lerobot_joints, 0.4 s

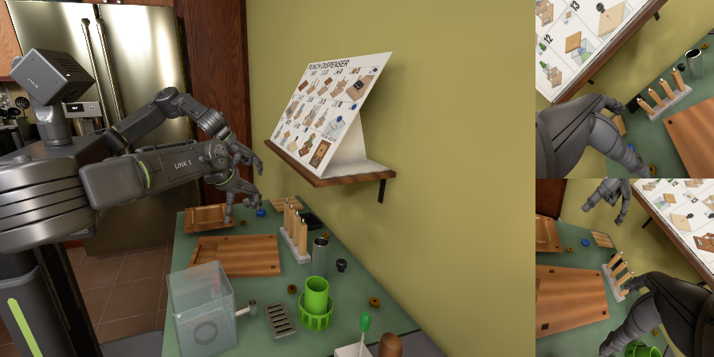R joints 132 61 -125 119 92 -50 28, 494 -201 220, 0 0 -100, 87 50 0, 81, tips 13 -11 103, 20 88 104, 5 90 105, -8 34 56, -18 33 50. L joints 122 20 -111 98 82 -69 81, 552 14 248, 0 0 -100, -100 0 0, 81, tips 13 11 103, 20 -88 104, 5 -89 105, -9 -33 56, -18 -32 50. Torso joints 662. Base. Camera 389 -807 549, 26 90 -36, 96 -29 -2
{"right_j1.pos": 131.5, "right_j2.pos": 61.0, "right_j3.pos": -124.7, "right_j4.pos": 118.7, "right_j5.pos": 91.6, "right_j6.pos": -49.6, "right_j7.pos": 27.7, "right_grip.pos": 100, "right_thumb_x.pos": 12.7, "right_thumb_y.pos": -10.5, "right_thumb_z.pos": 103.2, "right_index_x.pos": 19.6, "right_index_y.pos": 88.0, "right_index_z.pos": 104.5, "right_middle_x.pos": 5.2, "right_middle_y.pos": 89.5, "right_middle_z.pos": 105.3, "right_ring_x.pos": -8.3, "right_ring_y.pos": 33.8, "right_ring_z.pos": 55.8, "right_little_x.pos": -17.7, "right_little_y.pos": 32.6, "right_little_z.pos": 49.9, "left_j1.pos": 122.1, "left_j2.pos": 19.9, "left_j3.pos": -110.9, "left_j4.pos": 98.1, "left_j5.pos": 81.7, "left_j6.pos": -68.5, "left_j7.pos": 80.7, "left_grip.pos": 100, "left_thumb_x.pos": 12.7, "left_thumb_y.pos": 10.5, "left_thumb_z.pos": 103.2, "left_index_x.pos": 19.6, "left_index_y.pos": -88.1, "left_index_z.pos": 104.4, "left_middle_x.pos": 5.3, "left_middle_y.pos": -89.5, "left_middle_z.pos": 105.2, "left_ring_x.pos": -8.5, "left_ring_y.pos": -33.3, "left_ring_z.pos": 56.3, "left_little_x.pos": -17.5, "left_little_y.pos": -32.5, "left_little_z.pos": 50.2, "t1.pos": 661.7, "forward.pos": 0.0, "left.pos": 0.0, "turn_left.pos": 0.0}

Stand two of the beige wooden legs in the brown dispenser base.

{"right_j1.pos": 121.8, "right_j2.pos": 53.6, "right_j3.pos": -122.2, "right_j4.pos": 109.3, "right_j5.pos": 80.3, "right_j6.pos": -43.2, "right_j7.pos": 42.8, "right_grip.pos": 63, "right_thumb_x.pos": 12.8, "right_thumb_y.pos": 9.2, "right_thumb_z.pos": 104.4, "right_index_x.pos": 19.6, "right_index_y.pos": 67.4, "right_index_z.pos": 105.4, "right_middle_x.pos": 5.2, "right_middle_y.pos": 69.9, "right_middle_z.pos": 105.3, "right_ring_x.pos": -8.3, "right_ring_y.pos": 33.6, "right_ring_z.pos": 55.9, "right_little_x.pos": -17.0, "right_little_y.pos": 31.9, "right_little_z.pos": 50.5, "left_j1.pos": 114.1, "left_j2.pos": 17.3, "left_j3.pos": -113.0, "left_j4.pos": 89.3, "left_j5.pos": 71.7, "left_j6.pos": -58.7, "left_j7.pos": 81.4, "left_grip.pos": 63, "left_thumb_x.pos": 12.8, "left_thumb_y.pos": -9.2, "left_thumb_z.pos": 104.4, "left_index_x.pos": 19.6, "left_index_y.pos": -67.5, "left_index_z.pos": 105.4, "left_middle_x.pos": 5.2, "left_middle_y.pos": -69.9, "left_middle_z.pos": 105.3, "left_ring_x.pos": -8.6, "left_ring_y.pos": -33.4, "left_ring_z.pos": 56.0, "left_little_x.pos": -18.1, "left_little_y.pos": -32.1, "left_little_z.pos": 50.2, "t1.pos": 661.2, "forward.pos": 0.0, "left.pos": 0.0, "turn_left.pos": 0.0}
